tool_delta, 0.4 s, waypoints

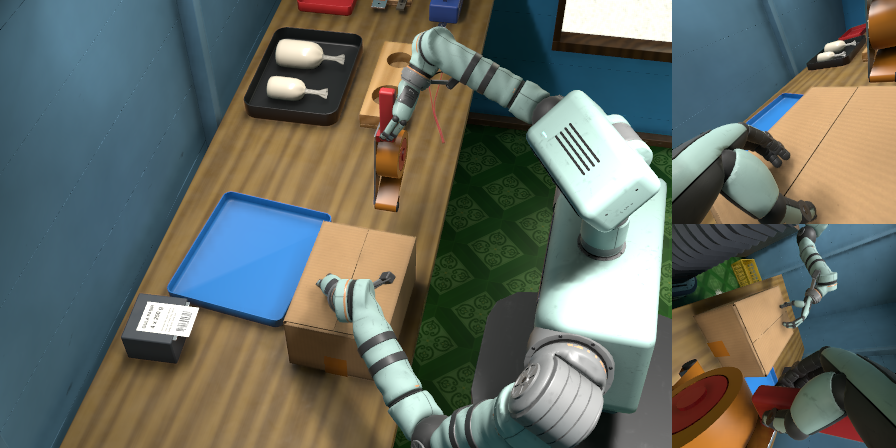R 46 1301 1467, -45 89 12, -31 -2 -95, 16, tips 12 24 104, 18 53 105, 4 53 105. L -57 1426 1117, 21 93 30, 73 5 -68, 50, tips 13 -8 104, 18 -70 106, 4 -72 105. Base. Camera 1585, -4 73 68, 100 5 0

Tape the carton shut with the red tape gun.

R499500500500500500485t501527488i499484494m500491496 L519491512500501500499t499499501i500500500m499498501 B502523499
